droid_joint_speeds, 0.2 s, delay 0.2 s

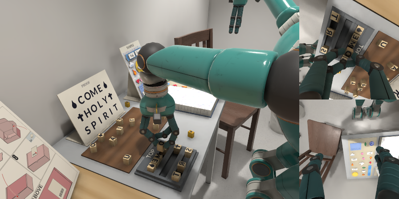R joints 154 90 -77 127 134 -104 -14, 328 -216 1043, 0 0 -100, 0 100 0, 126, tips 0 -75 146, 12 74 147, -12 74 147. L joints 144 113 -115 117 -78 86 53, 403 426 843, -6 0 -100, 91 40 -5, 0, tips 0 13 145, 12 -16 147, -12 9 131. Torso joints 329. Base. Camera 195 842 1223, 43 -77 -47, -88 -47 -4

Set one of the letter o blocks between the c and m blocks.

[0.00, 0.00, 0.00, 0.00, 0.00, 0.00, 0.00, 0.00, 0.000, 0.000, 0.000, 0.000, 0.000, 0.000, 0.000, 0.000, 0.000, -0.12, -0.10, -0.06, -0.04, -0.05, -0.11, 0.11, 1.00, 0.000, 0.000, 0.000, 0.000, 0.000, 0.000, 0.000, 0.000, 0.000, 0.000, 0.000, 0.000, 0.00]
